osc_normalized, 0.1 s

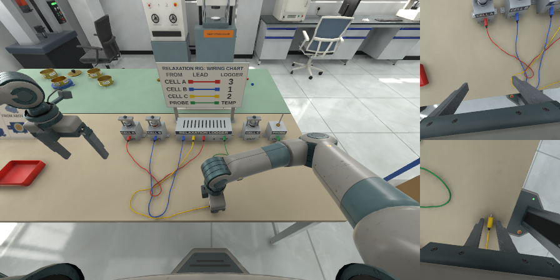R 352 -14 837, -1 0 -100, -99 -16 1, 36. L 464 449 1027, 0 0 -100, 0 -100 0, 128. Base. Head 0 49. Camera 133 2 1487, 66 0 -75, 0 -100 0

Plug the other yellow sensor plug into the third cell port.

[-0.001, 0.001, -0.002, 0.000, 0.000, 0.000, 0.44, 0.000, 0.000, 0.000, 0.000, 0.000, 0.000, -1.00, 0.000, 0.000, 0.000, 0.000, 0.000]
